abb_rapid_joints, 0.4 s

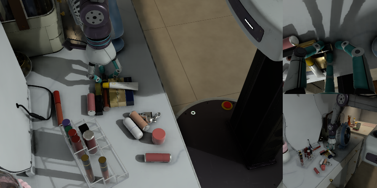R joints 8 73 90 17 138, 446 -51 18, 0 0 -100, -82 -57 0, 25, tips 0 -20 124, 17 10 123, -17 10 123. Torso joints 696. Camera 487 549 723, -14 -58 -80, -97 24 -1
MoveAbsJ [7.6,73.3,89.7,16.9,137.7], vmax, fine, tool0;
g_MoveTo 25.5;
Set_thumb [0.0,-20.0,123.5];
Set_index [16.6,9.6,123.1];
Set_middle [-16.6,9.6,122.7];
Set_torso [696.5];

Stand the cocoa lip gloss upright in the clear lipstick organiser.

MoveAbsJ [7.6,74.3,89.2,16.2,137.7], vmax, fine, tool0;
g_MoveTo 24.0;
Set_thumb [0.0,-17.0,123.5];
Set_index [14.8,8.5,123.1];
Set_middle [-15.2,8.6,123.1];
